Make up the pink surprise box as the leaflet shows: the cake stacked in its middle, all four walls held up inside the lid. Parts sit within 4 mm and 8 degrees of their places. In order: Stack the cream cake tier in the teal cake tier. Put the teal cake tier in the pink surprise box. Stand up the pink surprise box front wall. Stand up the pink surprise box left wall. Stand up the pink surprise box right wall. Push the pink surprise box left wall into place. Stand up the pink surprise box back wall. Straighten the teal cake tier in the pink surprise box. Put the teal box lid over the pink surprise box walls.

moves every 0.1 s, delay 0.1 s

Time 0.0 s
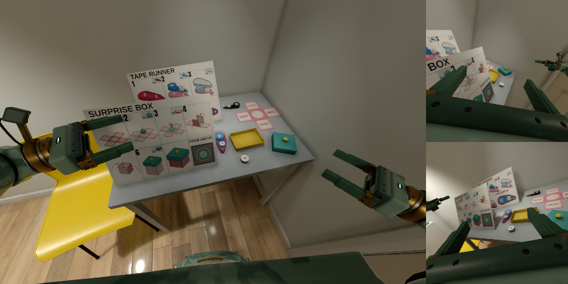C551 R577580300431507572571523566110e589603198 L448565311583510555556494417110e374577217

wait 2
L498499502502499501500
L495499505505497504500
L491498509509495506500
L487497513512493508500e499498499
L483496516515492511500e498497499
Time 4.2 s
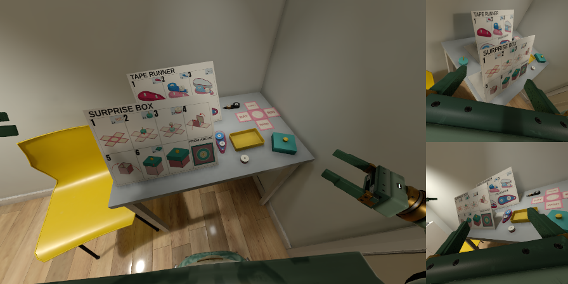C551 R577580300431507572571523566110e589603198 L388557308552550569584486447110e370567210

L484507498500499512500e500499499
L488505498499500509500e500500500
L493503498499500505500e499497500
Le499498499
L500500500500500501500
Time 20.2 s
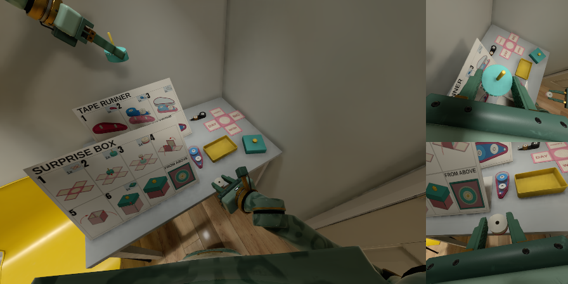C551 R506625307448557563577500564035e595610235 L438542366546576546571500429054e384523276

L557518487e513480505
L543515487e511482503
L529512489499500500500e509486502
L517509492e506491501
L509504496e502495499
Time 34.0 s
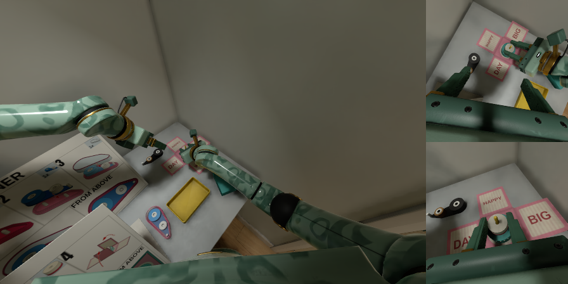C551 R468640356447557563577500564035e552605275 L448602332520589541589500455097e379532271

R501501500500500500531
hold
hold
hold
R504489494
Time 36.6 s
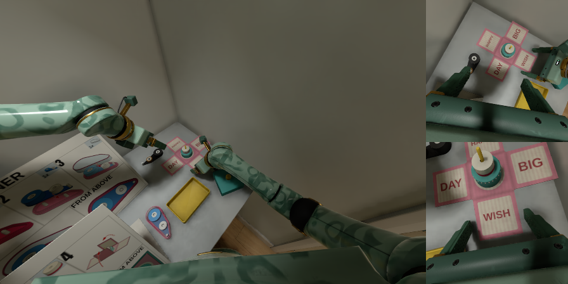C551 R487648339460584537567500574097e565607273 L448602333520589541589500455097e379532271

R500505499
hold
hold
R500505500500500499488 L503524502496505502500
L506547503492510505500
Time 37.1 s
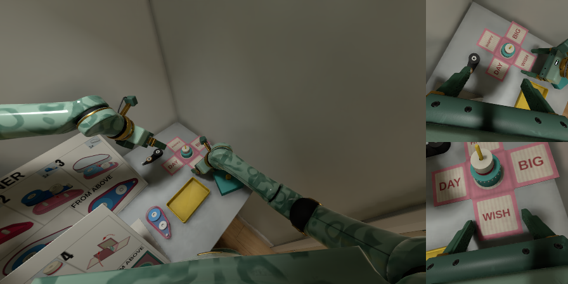C551 R487648339459584536567500574090e565607273 L448602333520589541589500455097e379532271

L508559504491513506500
L508557503491513506500
R501505500 L507556503492512506500e526521524
L507555504493511505500e529524523
L507551506495506503500e526528517
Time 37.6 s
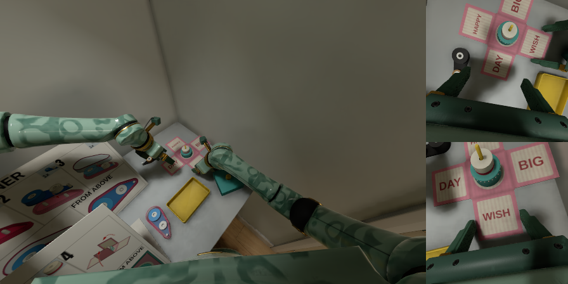C550 R487648339459584536567500574084e565607273 L452630334518596523578500437097e390543284

L506544507498502501500e521527511
L504527505
L502510502
hold
hold
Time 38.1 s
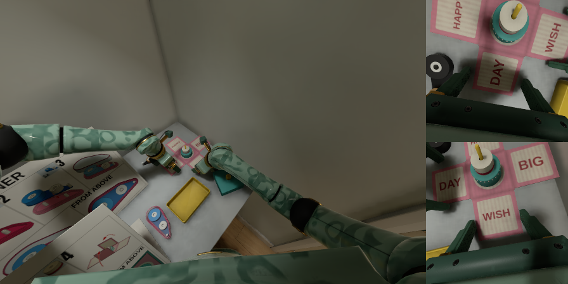C550 R487649339459584537567500574084e565607273 L454648336517597517574499433097e399553289

R501504500499500500500 L498502500501500500500
R501503500497500502500 L497505499501501501500
L498506499
L500505501500500500494
L500505501
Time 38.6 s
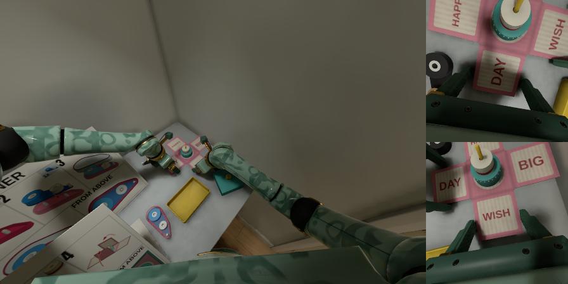C550 R487648339458584535567503574084e566607273 L454650336516597518574501432097e399554289

L500505501
hold
hold
hold
hold
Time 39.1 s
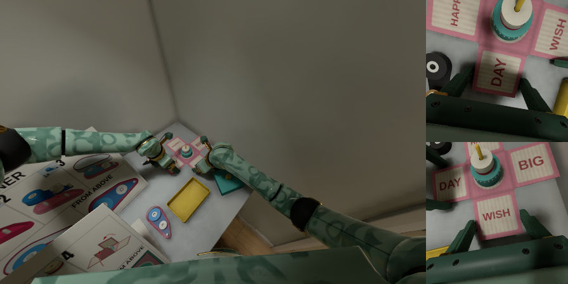C550 R487648339458584535567502574084e566607274 L454650336517597517574499432091e399554289

L500504501501500501487
hold
hold
hold
R500504500499500499500 L499503501
R500505500501500498500 L500501501499500503500
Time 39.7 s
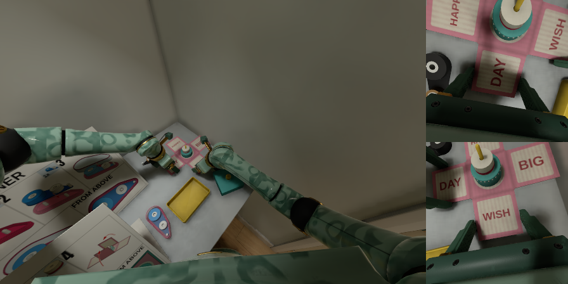C550 R487648339458583535567502574084e566607274 L454650336517597517573499432084e399554289

R500505500501500498500 L500499501498500504500
L500495501497500504500
R500505500500500499500 L500493501496499504500
L501492502496499504500
L502491502496499504500
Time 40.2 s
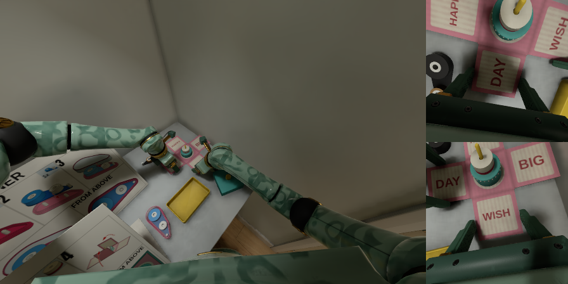C550 R487648339459584537567500574084e565607273 L454649336510599512573501432084e402552291

L502491503496499503500
L503492503496500503500
L503491504496499503500
L503491504496499503500
L504492504496499503500
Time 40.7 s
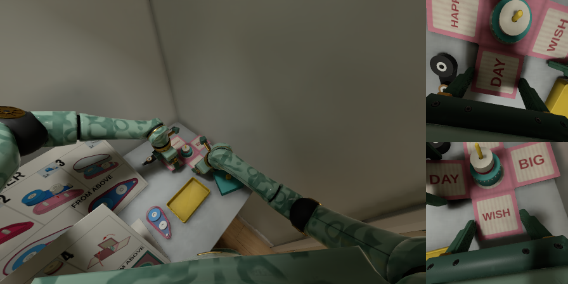C550 R487648339460584537568500574084e565607273 L455645337502600503573501432084e408549295

L504493504496500503500
L505493505496500503500
L504494504497500502500
L503496503
L501500500502500498500
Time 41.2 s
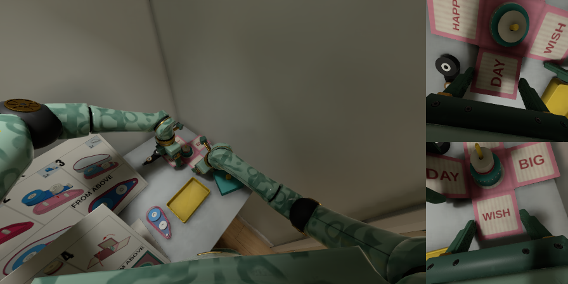C550 R487649339459584537568500573084e565607273 L456642338495600496574500432084e414547298

L498505498505500495500
L497509496507500493500
L496511495507500493500
L497509496505500495513
hold
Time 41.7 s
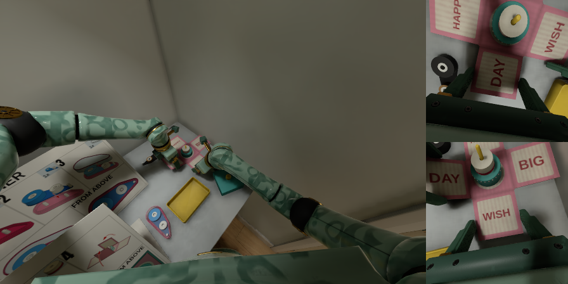C550 R487649339459583537567500574084e565607273 L455645337505600506574500433084e407549294

hold
hold
L497502497503500498500
L492506493508500493500
L488508489512500489500
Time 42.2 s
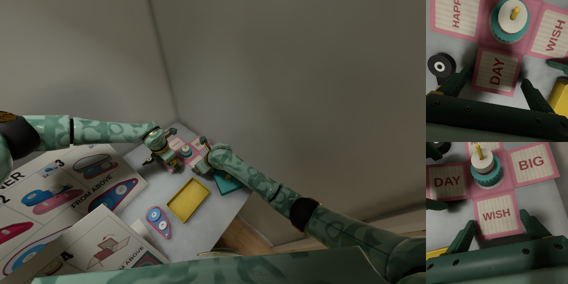C551 R487649339459583537567501574084e565607273 L454647336508599510574501433097e404550293

L488508487513501488500
L492505490510501491500
L496502495505500495500
hold
hold
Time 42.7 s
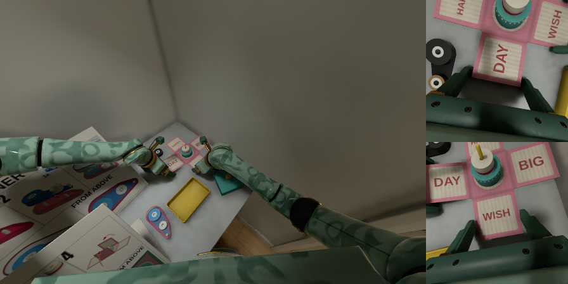C550 R487649339459583537567500574084e565607273 L450649332523594526574501432097e390554282

hold
hold
hold
L500500499
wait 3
L500499502
L500498503500501500500
hold
L500499501
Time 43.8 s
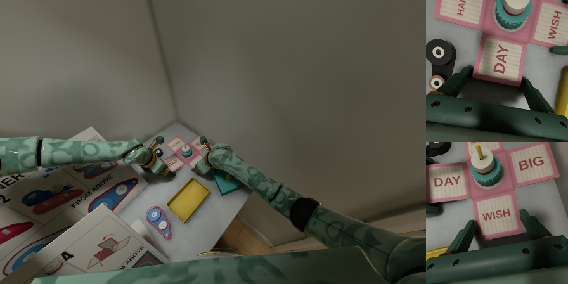C550 R487649339459583537567500574084e565607273 L450649332523594525573500432097e390554282

hold
L500500500500500500483
hold
hold
hold
L501496501
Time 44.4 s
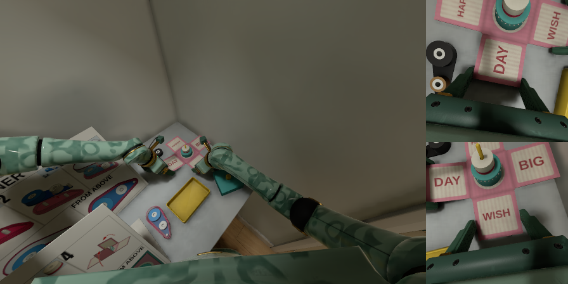C550 R487649339459583537567500574084e565607273 L450649332523594526573501432083e390554282

L503490502
L506483506
L509479509500500499500e503486506
L513478513
L516480516
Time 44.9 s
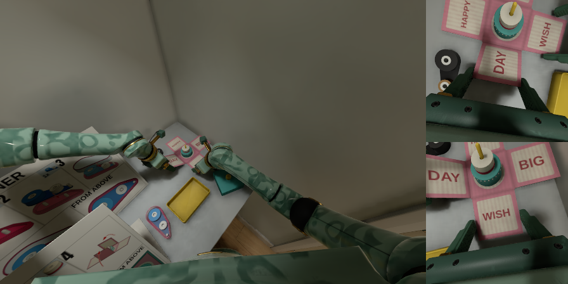C550 R487648339459584537567500574084e565607273 L452642335523594525573500431084e391550283

L519483519
L520489520
L521494521
L520498521
L517501518
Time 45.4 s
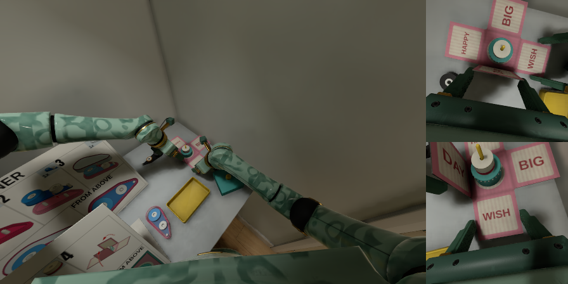C550 R487648339459584537567500574084e565607273 L461635345523594525573500432084e399547290

L514503515
L510503511
hold
L498498498
L490495489
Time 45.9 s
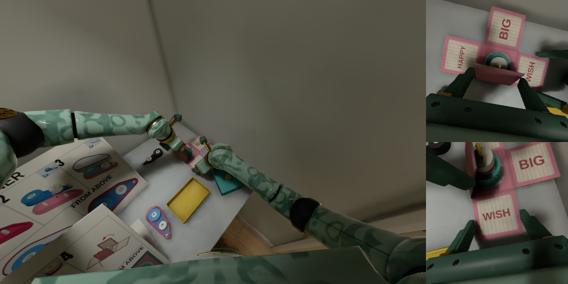C551 R487648339459584537567500574084e565607273 L466637350523594525573500432084e406549294

L483496482
L478500477
L478505477
R501505499 L480509479
L486510485499500501504
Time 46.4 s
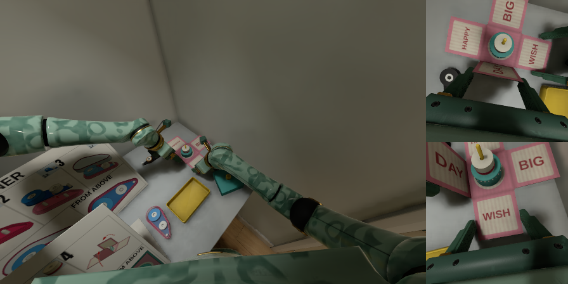C550 R487648339459584537567500574084e565607273 L457636340524594526573500432084e396547288

L493507492
hold
hold
hold
hold
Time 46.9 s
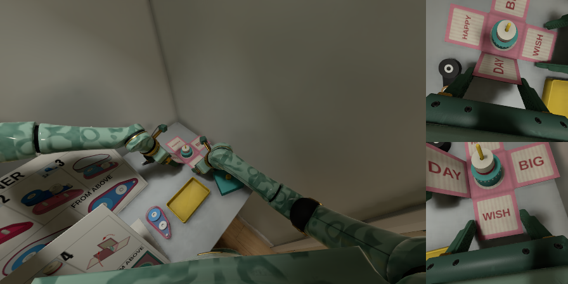C550 R487648339459583537567500574084e565607273 L454638337524594525573500432083e392548285

hold
hold
R500500500500500500500
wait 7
R500500500500500500510
R500500500500500500507
hold
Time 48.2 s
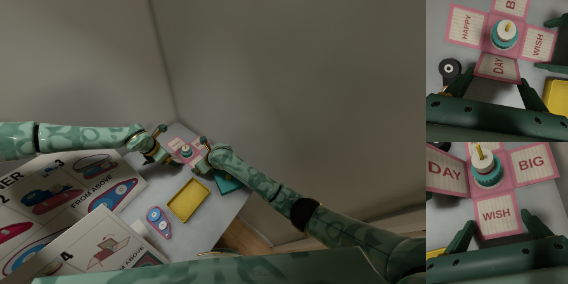C551 R487648339459583537567500574094e565607273 L454638337524594525573500432083e392548285

hold
L500501500500500500500
L500500501499500499500
L500499501498500498500
hold
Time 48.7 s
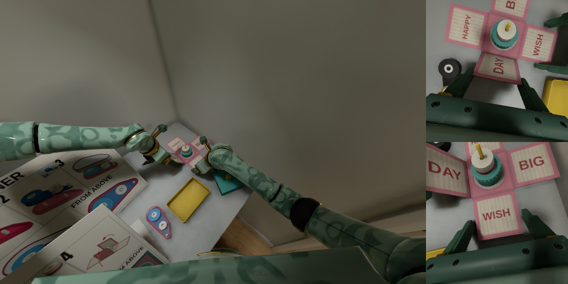C551 R487648339459583537567500574091e565607273 L454638337525594524573499432083e392548285

hold
hold
R500500500500500500487
hold
hold
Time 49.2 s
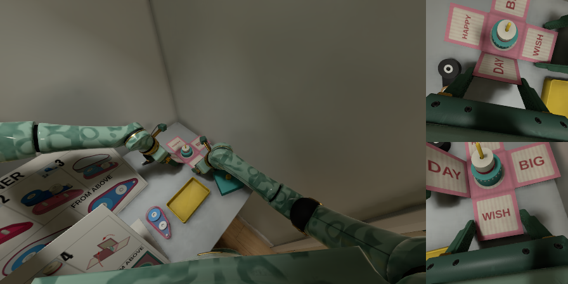C551 R487648339459583537567501574084e565607273 L454638337525594524573497432083e392548285

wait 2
R500500499499500498500 L500501500501500501500
R500500499497500495500 L501501499502500502500
R500498499495500494500 L500501499
R500495500494500494500
R499493501495500494500
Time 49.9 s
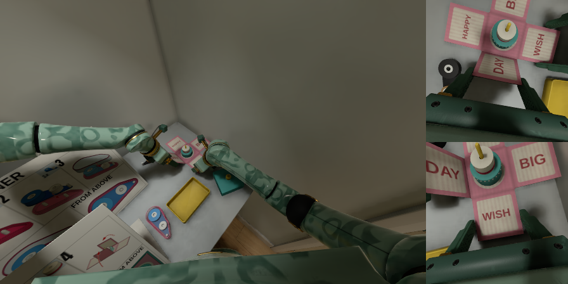C551 R487648339465588532568500574084e563606275 L455638337524594525573500432083e392548285

R498491501495500494500
R498491501495500495500
R498491501494500495500
R498491502494500494500
R497492502495500494500
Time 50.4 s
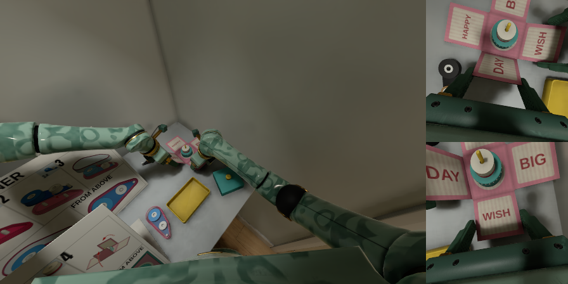C551 R486644339475594523567500574084e556602280 L455638337524594525573500432083e392548285

R497492502495500495500
R497492503494500495500
R496492503494500494500
R496493503495500495500
R497495501498500497500
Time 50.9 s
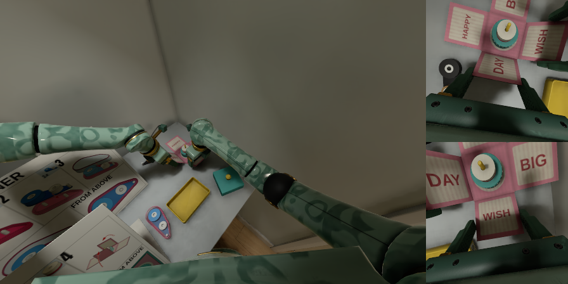C551 R484641341486598513568500574084e547596286 L454638337524594526574500432083e392548284

R500499500501500500500
R503503497504499505500
R505507496507499509500
R506510495509499510500
R505510495508500508513
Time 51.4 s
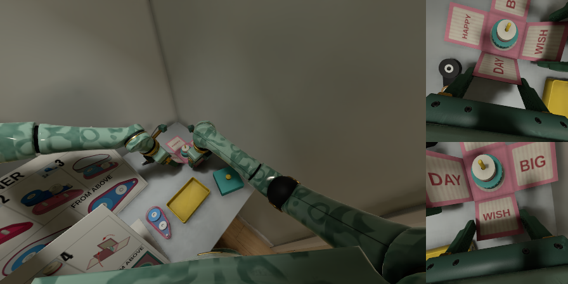C551 R485642340479596519567500574084e550598285 L454638337524594525573500432083e392548285

R503507497504500504500
hold
hold
R501501499501500501500
R505503495505500506500
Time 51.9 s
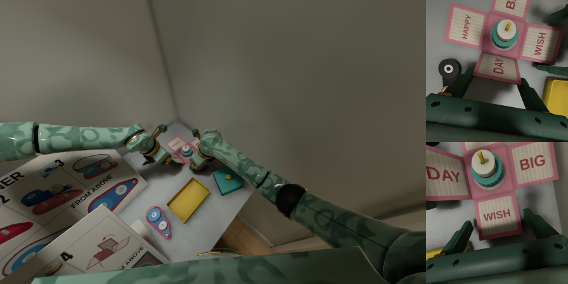C551 R486644339474593524567500574097e556601281 L455638337524594525573500432083e392548285

R510506491509500510500
R511507489510500511500
R510507491509500510500
R506504494506500506500
hold
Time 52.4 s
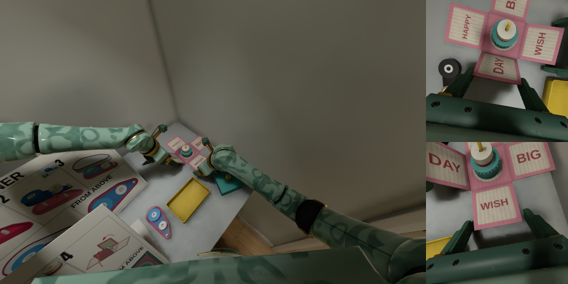C551 R491647335460584537568500574097e569607272 L454638337524594525573500432083e392548285

hold
hold
R499498501500500501500
R499496502e498501499
hold
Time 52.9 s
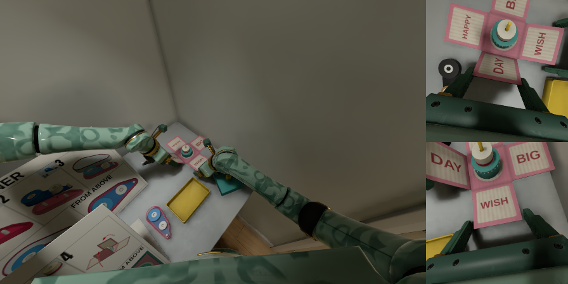C551 R491647335459583538568500574097e570608271 L454638337524594525573500432083e392548285

hold
hold
R500500500500500500484
hold
hold
hold
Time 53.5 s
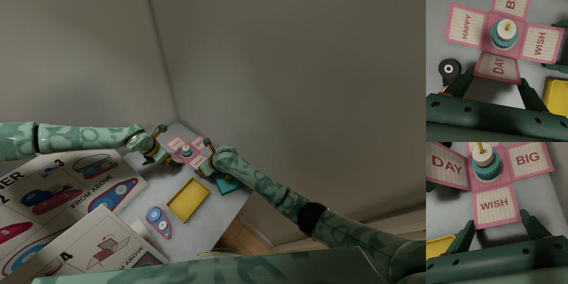C551 R490647336459583538568500574083e570608270 L454638337524594525573500432083e392548285

R499496501
R497489502
R494482505
R491479508
R487479512
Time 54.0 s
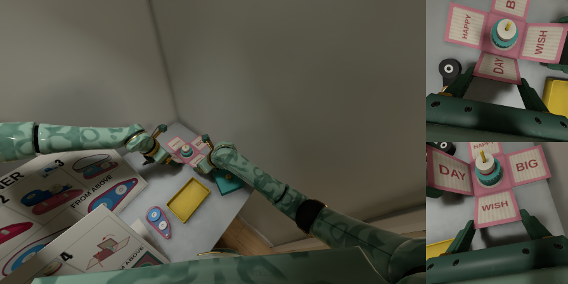C551 R489642337459583538568500574084e569607272 L454638337524594525573500432083e392548285

R484481515
R482484517
R480489518
R479493518
R480498518
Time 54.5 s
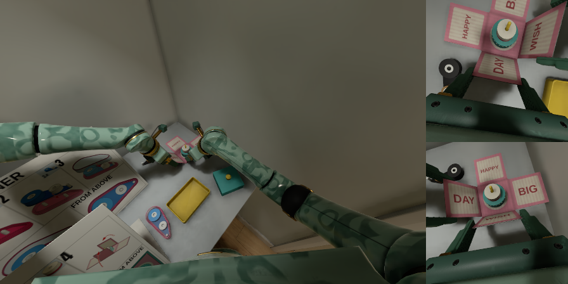C551 R480634346459583538568500574084e559602280 L454638337524594526574500432083e392548285

R482502516
R486504513
R491504508
R496502504
R503499497e501504495
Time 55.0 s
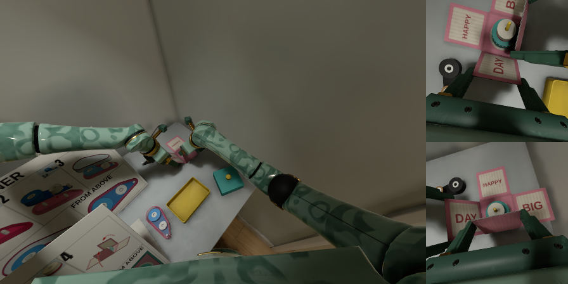C551 R472634352459583538568500574084e551597286 L454638337524594526573500432083e392548285

R511496490
R519496483 L500500500
R524500478
R524504478
R521508480
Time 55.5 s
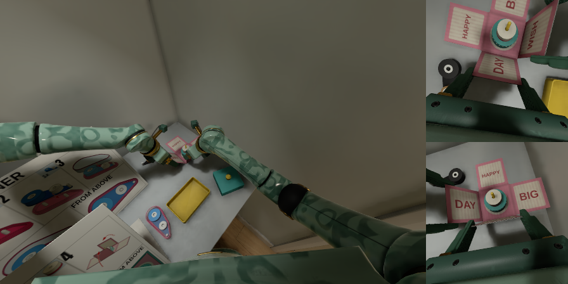C551 R480634345458582538568500574084e557601281 L455638337524594525573500432083e392548285

R515508486499500500504
R508505493
R503502497
hold
hold
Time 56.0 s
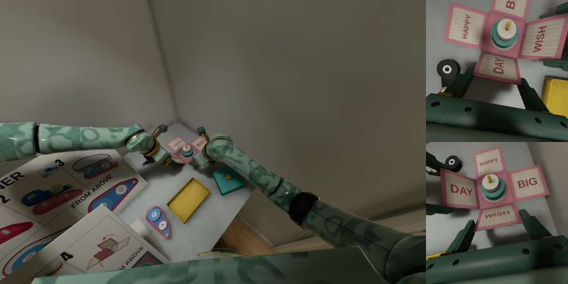C551 R485637341458582539568500573083e564605276 L455638337525594525572499431083e392549285

hold
hold
hold
L500500500500500500500
hold
hold
